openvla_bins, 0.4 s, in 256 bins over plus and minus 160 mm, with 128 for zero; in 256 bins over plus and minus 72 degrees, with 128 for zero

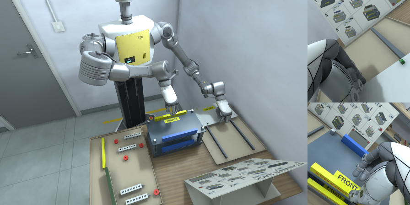R 97 40 888, 1 67 74, 35 69 -63, 28, tips 15 29 134, 25 73 135, 7 73 135, -11 43 71. L 441 129 1044, 8 83 55, -26 -51 82, 0, tips 22 -47 87, 19 -50 134, 7 -47 81, -11 -43 72. Base. Camera 871, -2 -71 -71

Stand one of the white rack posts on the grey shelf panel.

103 137 70 153 119 125 70 128 128 128 128 128 128 128 128 128 128 128 128 128 128 128 128 128 128 0 128 128 128 128 128 128 128 128 128 128 128 128 128 128 128
